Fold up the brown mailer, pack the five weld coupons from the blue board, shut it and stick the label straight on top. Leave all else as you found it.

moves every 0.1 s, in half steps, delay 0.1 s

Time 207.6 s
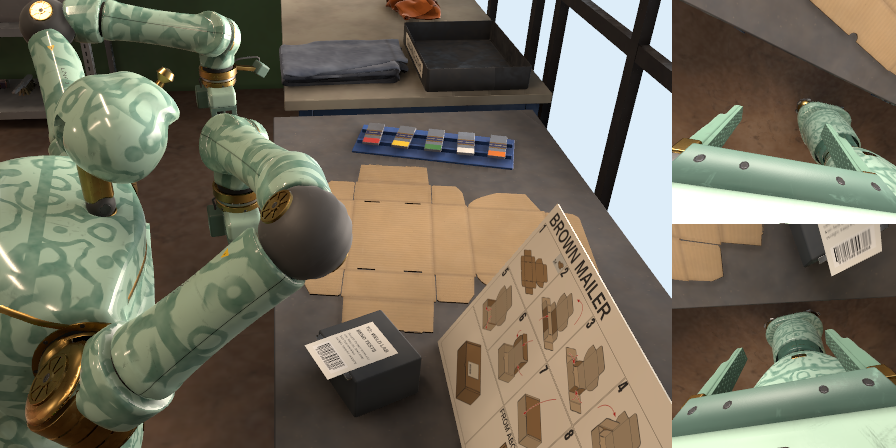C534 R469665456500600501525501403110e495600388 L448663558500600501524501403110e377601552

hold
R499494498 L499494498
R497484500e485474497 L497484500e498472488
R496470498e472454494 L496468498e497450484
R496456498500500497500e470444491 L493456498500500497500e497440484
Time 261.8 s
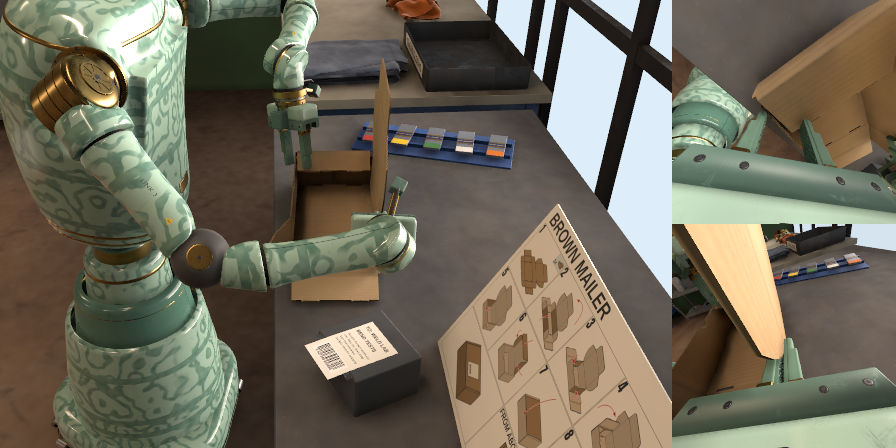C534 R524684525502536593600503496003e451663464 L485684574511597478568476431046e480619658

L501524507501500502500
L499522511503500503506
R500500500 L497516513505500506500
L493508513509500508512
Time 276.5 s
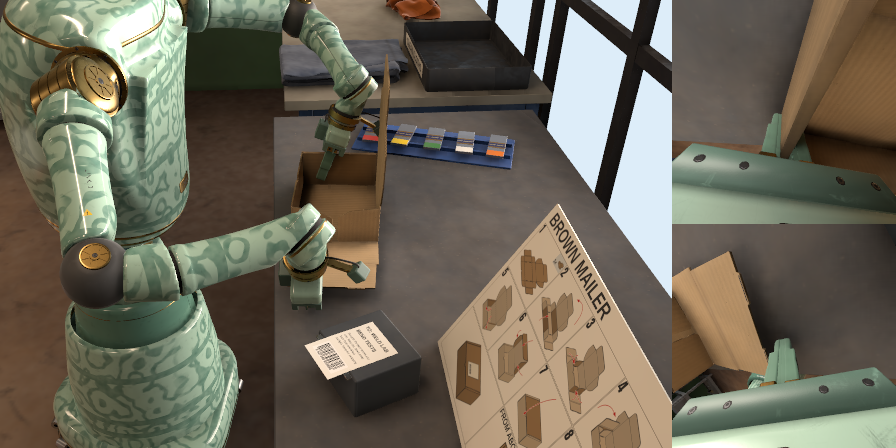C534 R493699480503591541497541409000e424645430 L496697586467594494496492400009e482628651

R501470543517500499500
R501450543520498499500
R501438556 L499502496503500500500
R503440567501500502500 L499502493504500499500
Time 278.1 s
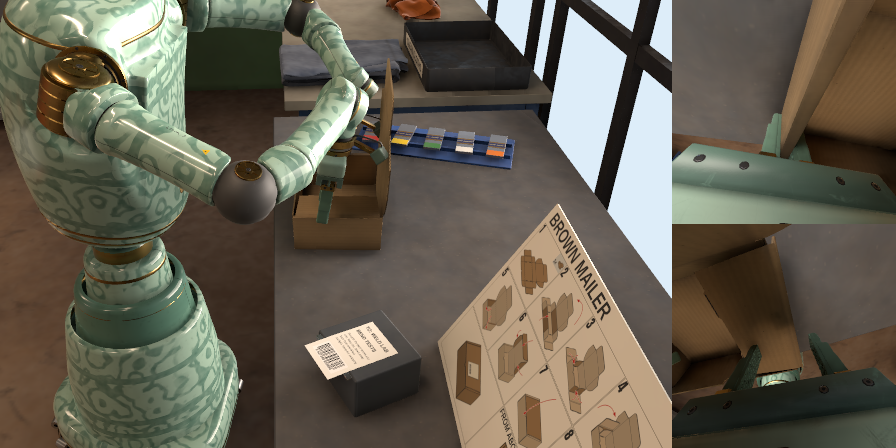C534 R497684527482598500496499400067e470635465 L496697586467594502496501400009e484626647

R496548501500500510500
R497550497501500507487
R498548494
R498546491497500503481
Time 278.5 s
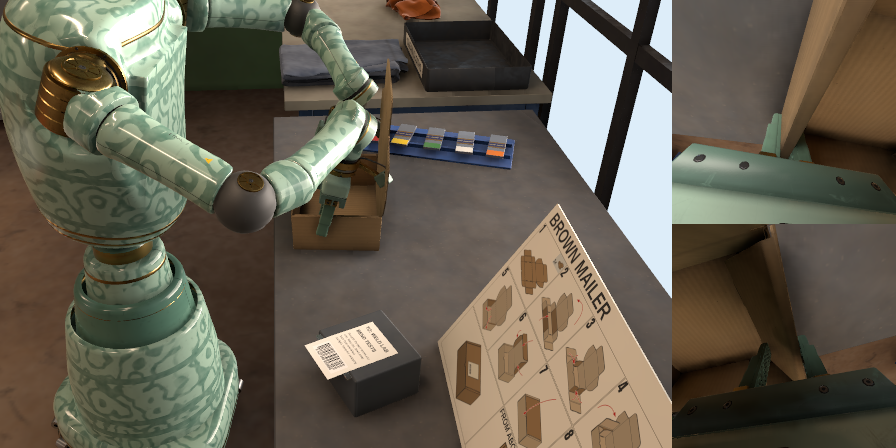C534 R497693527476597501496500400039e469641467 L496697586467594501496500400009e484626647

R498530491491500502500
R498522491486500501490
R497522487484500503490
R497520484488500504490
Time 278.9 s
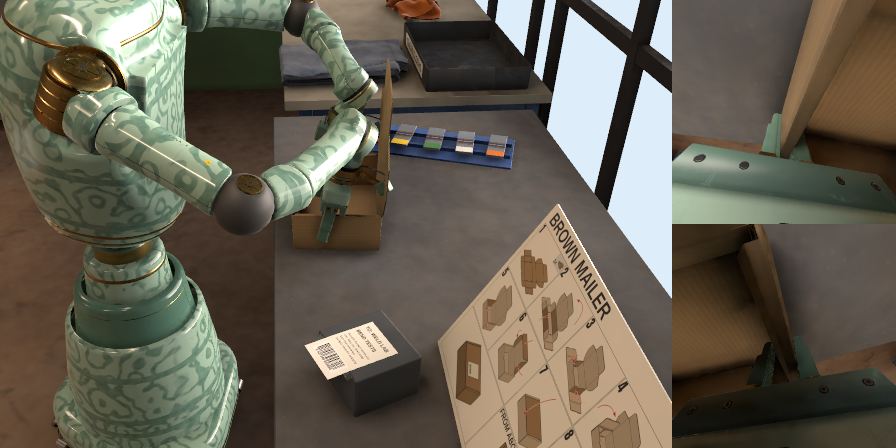C534 R497695526475597499496497400027e469642467 L496697586467594502496501400009e484626647

R497520484499500506500e490518498
R496520483505500506490
R497520484508500506490
R497518484506500508490
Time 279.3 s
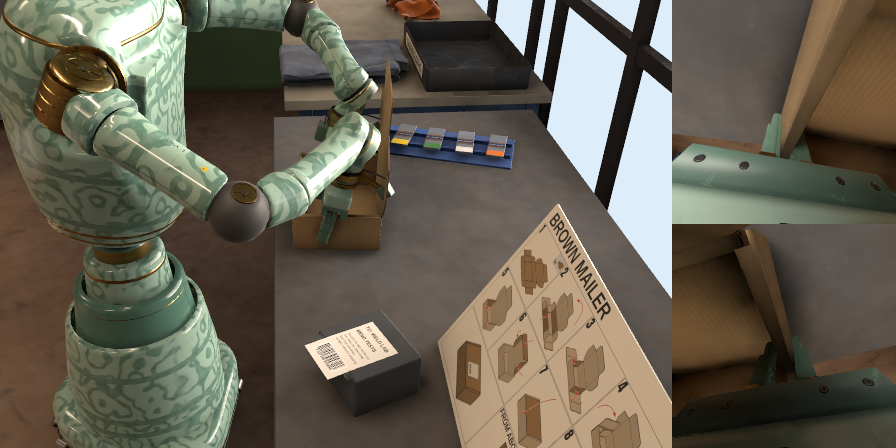C534 R497695525473596507496506400021e466644465 L496697586467594501497500400009e484626647

R496518485494500508490
R497518487482500507490
R498518488483500504491
R498516488488502502491
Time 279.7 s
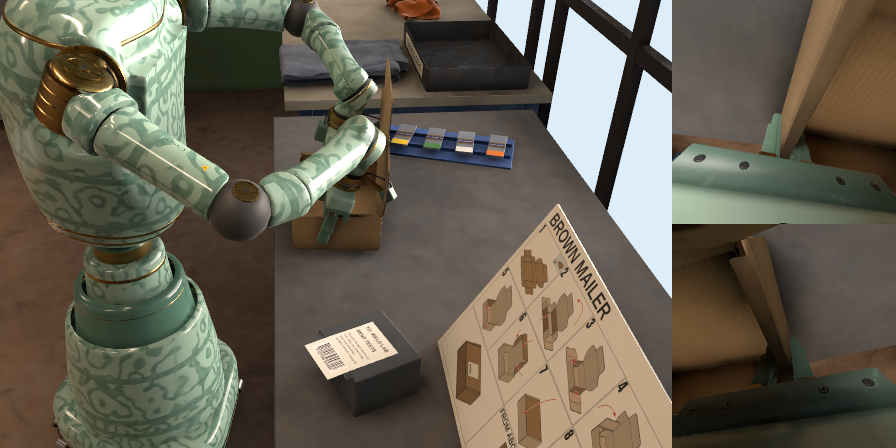C534 R497695525469595504496503400017e467643466 L496697586467594501497500400009e484626647

R498516491493502501492
R497516493496500501493
R496512495497500503495
R497510497498502501495
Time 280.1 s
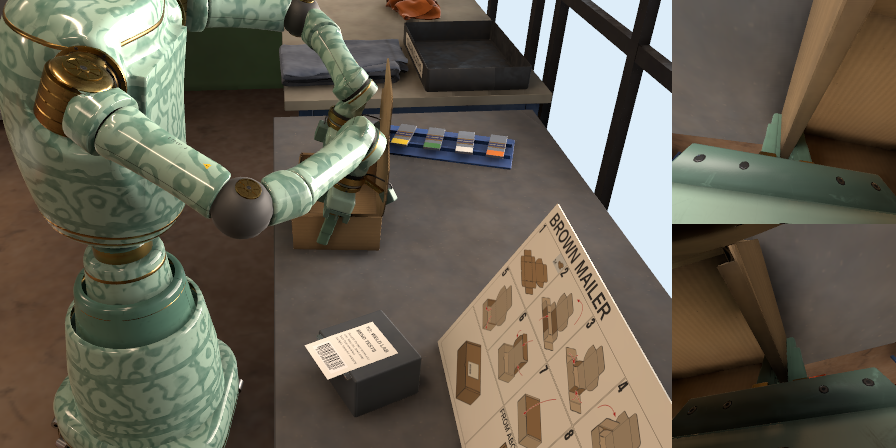C534 R497696524469595501496500400009e468643467 L496697586467594502497501400009e484626647

R497510497498502501495
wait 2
R497512497499500508508 L500508500502502509508
R497516497498500517500 L499514498503502516500
R499524498499502521500 L500526500502502522500
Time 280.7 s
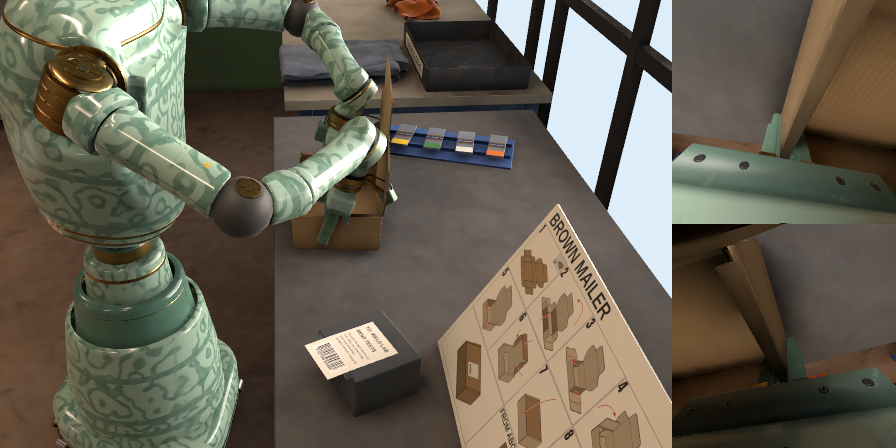C534 R497697524466594501496500400009e469643469 L496697586465594502496501400010e484627646

R502530499500502518500 L502530499501502520500
R502526499500500513500 L498526501500500516500
hold
hold
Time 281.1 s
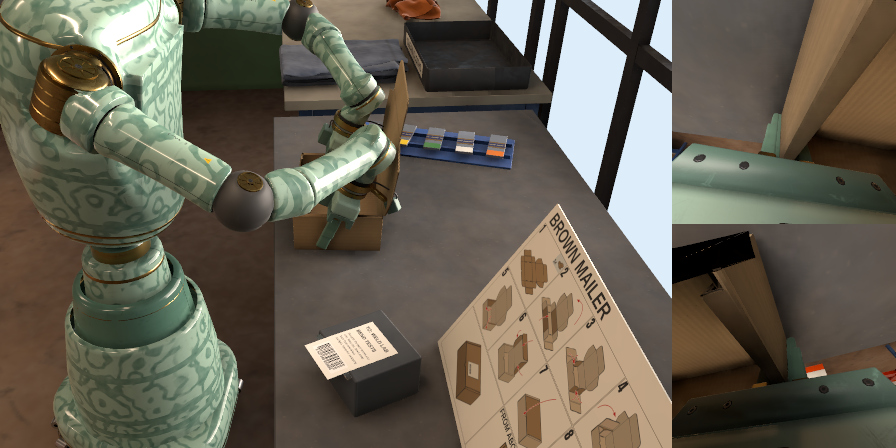C534 R497698524460592501496500400010e469643471 L496698585460592502496501400010e485628644

R499522498
hold
R499522498499502514524 L498524501501500514524
hold
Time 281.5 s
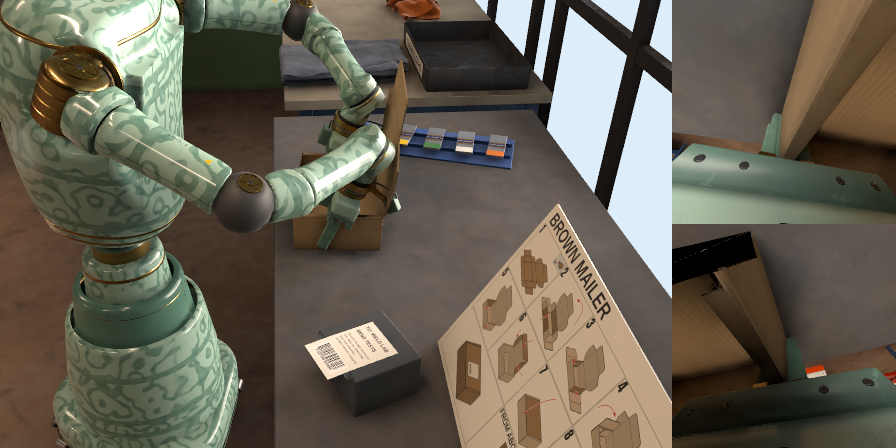C534 R497698524461592501496500400014e469643470 L496699585461592502496500400010e485628644

hold
hold
R498520494497500515500 L498522504504502517500
R498522488487500516500 L498524510517500517500
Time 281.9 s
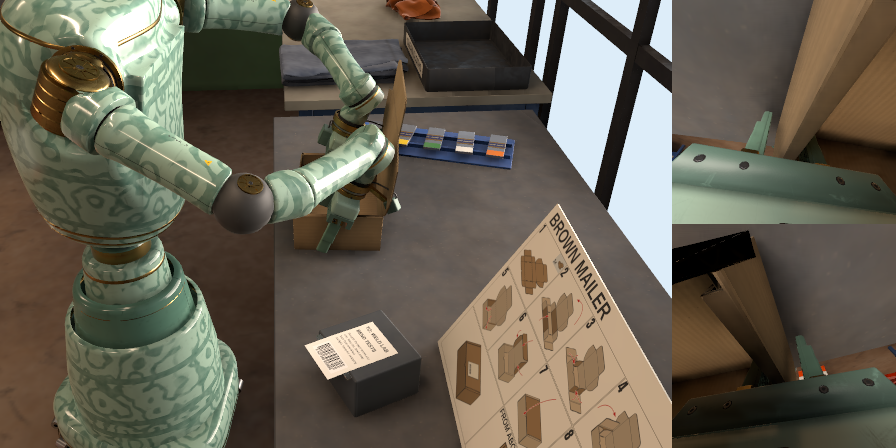C534 R497698524462593501495500400034e469643470 L496699585461592501496500400034e484628645

R497524484478500518500 L499524514524500517500
R497524487 L499524514518502516500
R498524491493500516500
hold
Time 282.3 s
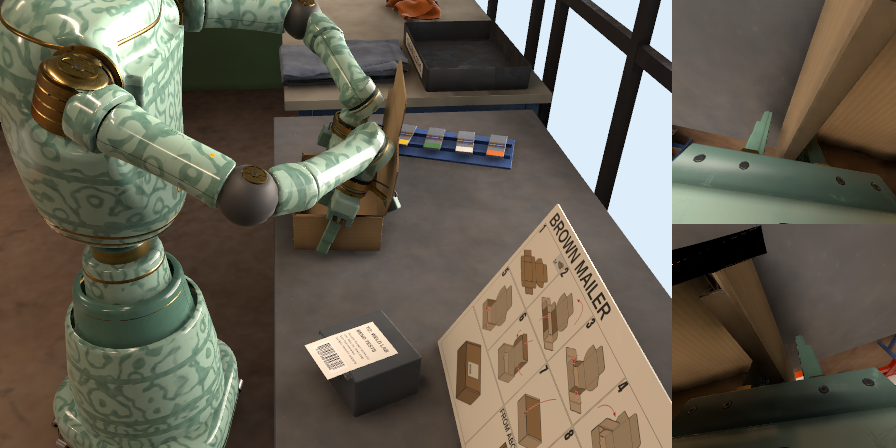C534 R497699522462592493495490401034e471641472 L496699587462592510497510401034e486626641

hold
R496516498502498490500 L497516503498502491500
R495508504508494462500e465530451 L496506498491502464500
R492496509510494446500e453534443 L491492495486502447500
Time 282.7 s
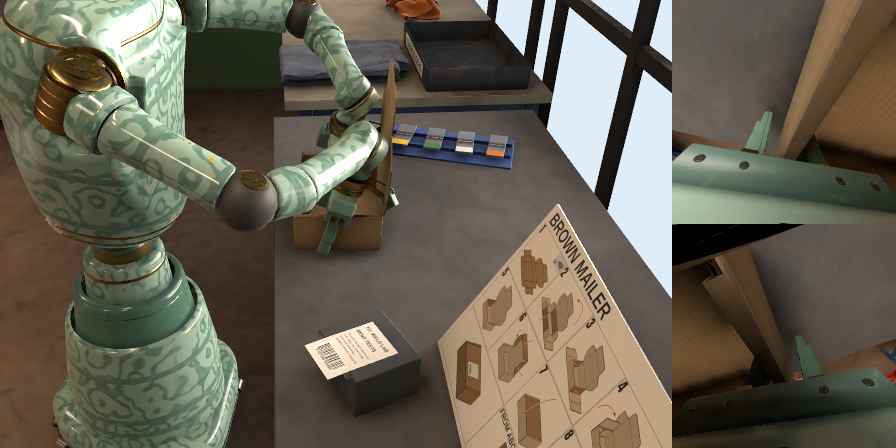C534 R498699522477597494495493400033e467644466 L497700587477597508497507400033e484626647

R492484512511494444467e455528451 L491482492484504446466
R496484508507496464500 L497484493489502465500
R498496501503498487500
R501500502 L502500499
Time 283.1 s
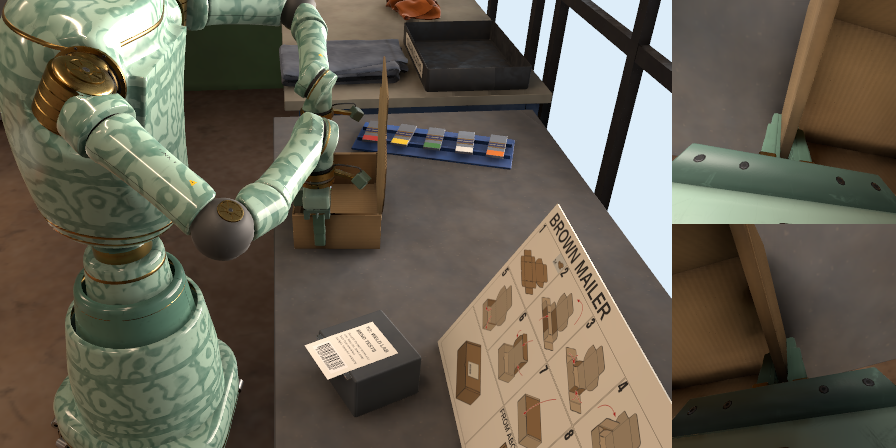C534 R497697524505600499497499400009e461648459 L496697586504600501497501400009e481625654

hold
hold
R503500500 L503500497
R526498500 L526498497
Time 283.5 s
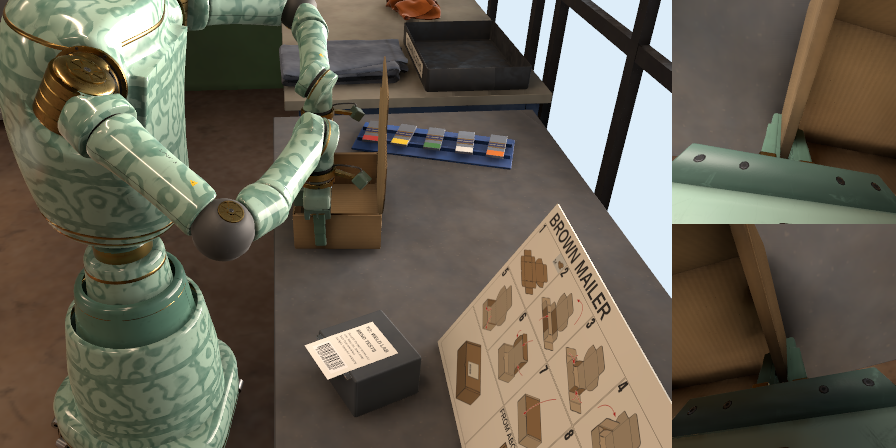C534 R497697524504600499497499400009e461647460 L496697586503600501497501400009e481625654

R554494500 L553496496
R580494500 L579496495
R592498500 L591500495
R588500501 L589502495
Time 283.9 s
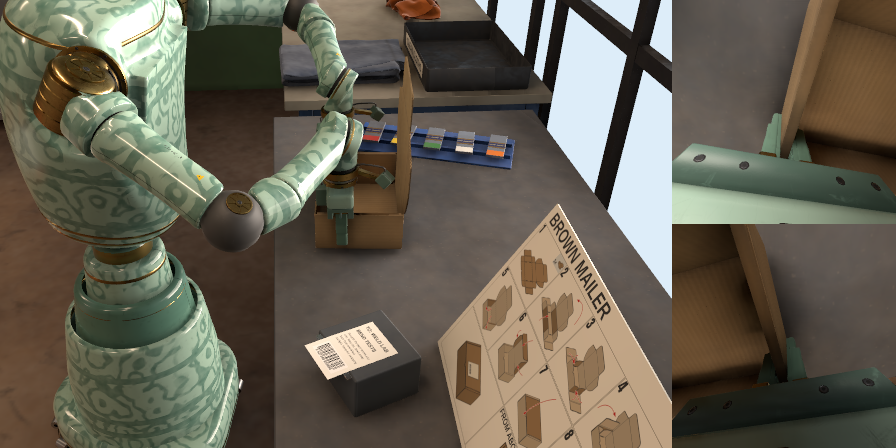C534 R509696523504600499497499400009e464646463 L508696585502600501497501400009e483624651

R571502499 L571504496
R541500500 L540502496
L513502497500500497500
hold
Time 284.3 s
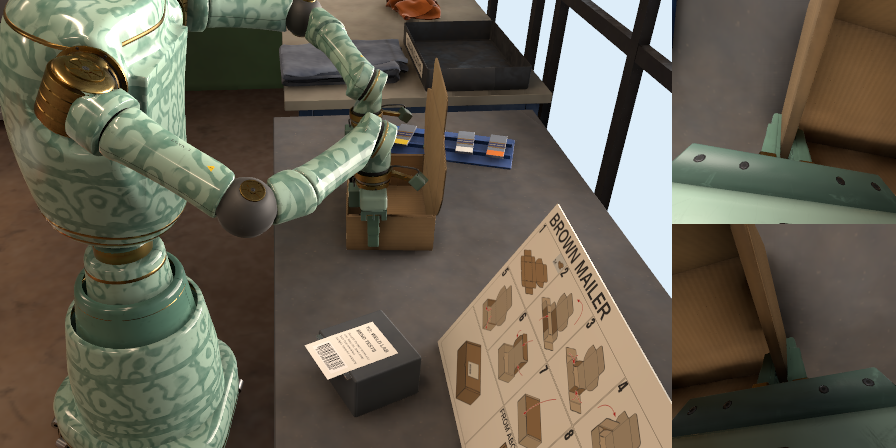C534 R522697523504600499497499400009e469645471 L521697585502600501497501400009e485626645

hold
R500500503500500500521 L499502498500500500521
hold
hold
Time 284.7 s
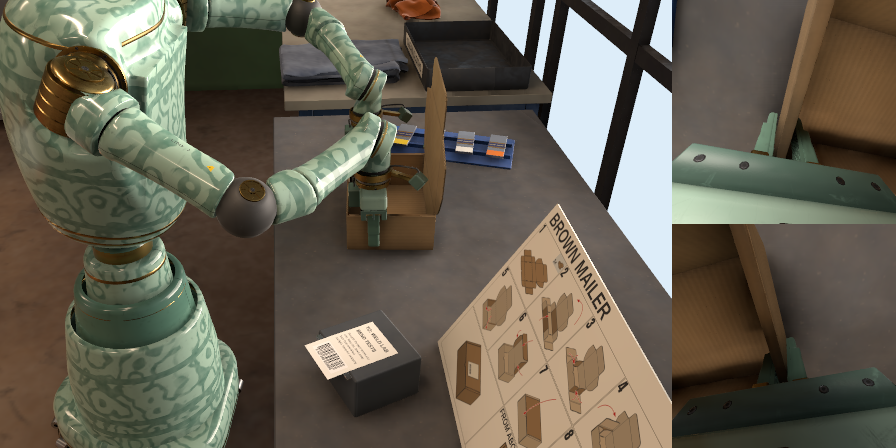C534 R522697523504600499497499400009e469645471 L521697585503600501497501400030e485626645

hold
hold
hold
hold
hold
